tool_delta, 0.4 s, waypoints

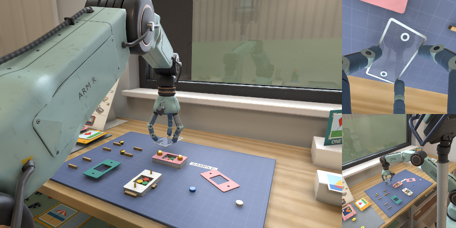R -15 284 760, -1 100 0, -74 0 67, 63, tips 0 -36 147, 34 20 147, -38 23 146. Base. Camera 338, 0 26 97, 100 0 0

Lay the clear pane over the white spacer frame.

R646429479500500481498t500501500i500499500m501499500
